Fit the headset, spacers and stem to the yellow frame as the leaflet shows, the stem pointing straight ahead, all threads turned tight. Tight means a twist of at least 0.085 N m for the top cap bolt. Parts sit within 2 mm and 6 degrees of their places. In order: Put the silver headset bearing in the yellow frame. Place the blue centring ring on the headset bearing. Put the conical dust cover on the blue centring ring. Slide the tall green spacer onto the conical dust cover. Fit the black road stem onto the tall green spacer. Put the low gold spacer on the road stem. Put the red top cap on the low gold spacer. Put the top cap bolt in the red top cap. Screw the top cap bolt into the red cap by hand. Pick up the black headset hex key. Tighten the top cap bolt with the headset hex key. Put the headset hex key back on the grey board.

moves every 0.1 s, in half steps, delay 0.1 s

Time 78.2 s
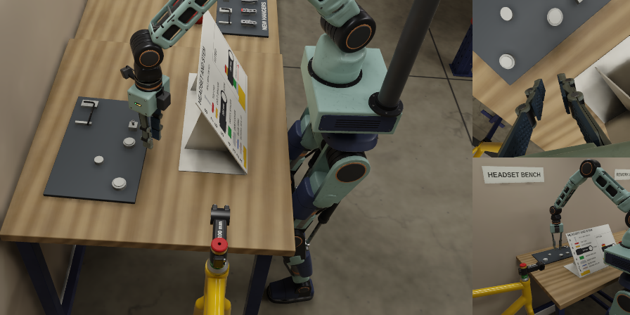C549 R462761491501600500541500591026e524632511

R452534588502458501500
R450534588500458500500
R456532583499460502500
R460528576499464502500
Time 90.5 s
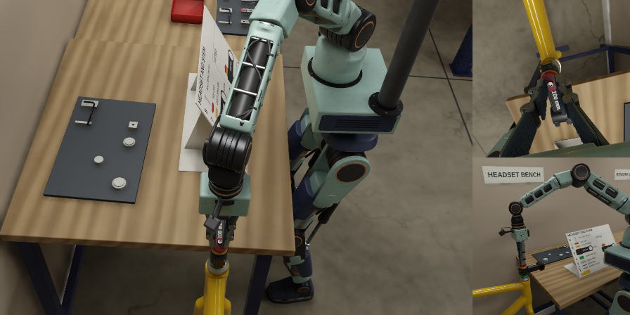C549 R510745404500600500401500490016e534642482

R500500500500400500500
R500500500500400500500
R499500502500398500500
R500498500500400500500
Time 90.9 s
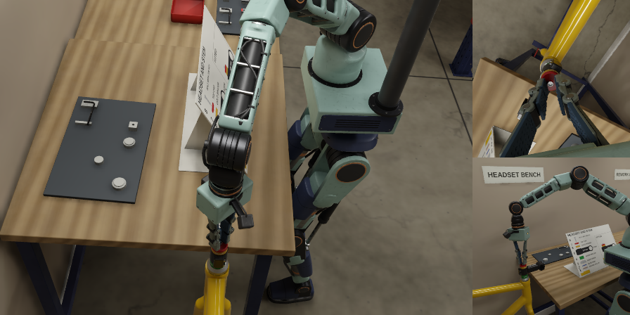C549 R510745404500600500436500423016e530644484

R500498500500398500500
R498500499499400502500
R498500499499398502500e476518512
R500500500500400500500
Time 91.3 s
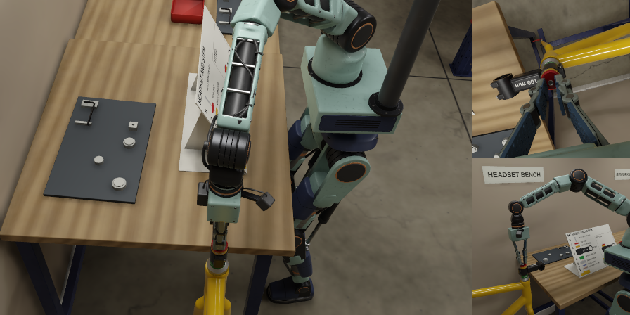C549 R510745404500600500508500400016e525647486

R500498500500406500500
R500500500500442500500
hold
R500500500500498500500
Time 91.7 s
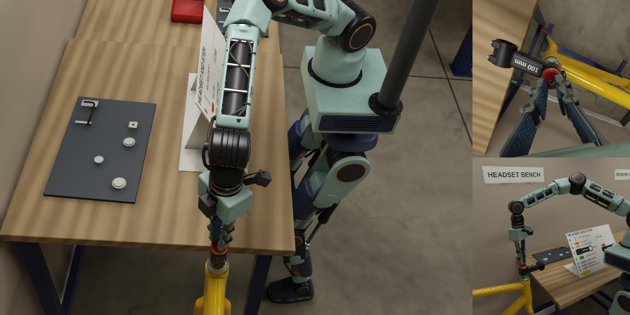C549 R510745404500600500566500424016e521650488

R500500500500500500484
hold
hold
hold
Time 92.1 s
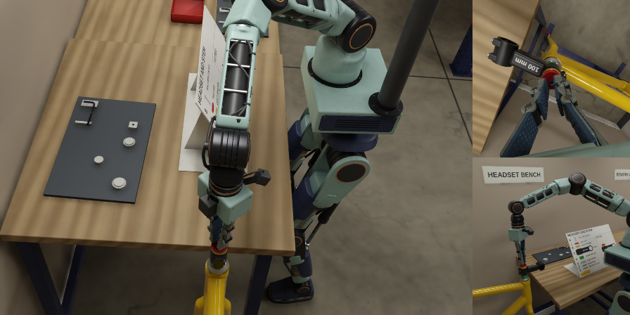C549 R510745404500600500567500425009e521650488

hold
hold
R498500501500508500500
R499500502500544500500
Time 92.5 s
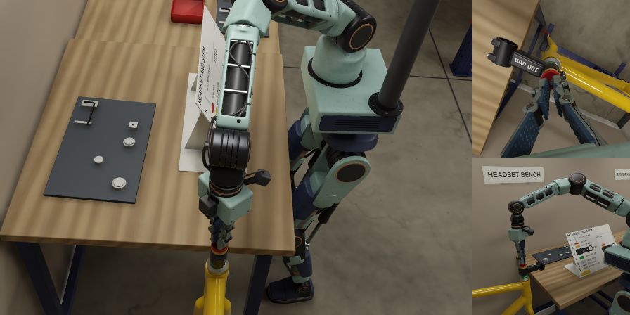C549 R510745404500600500566500425008e521650488

R499500502500582500500
R499500502502598501500
R499500502502604501500
R500500500500604500500
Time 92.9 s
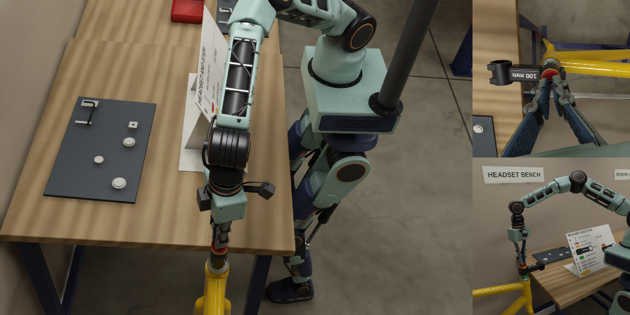C549 R510745404500600500521500402008e524648487

R500500500500602500500
R500500500500602500500
R501500498500604500500
R501500498500602500500
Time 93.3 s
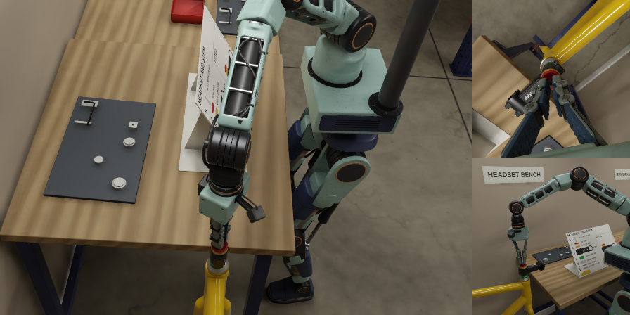C549 R510745404500600500445500416008e529644485

R501500498500602500500
R499500498500602500500
R499500498500604500500e517494490
R499500498500602500500
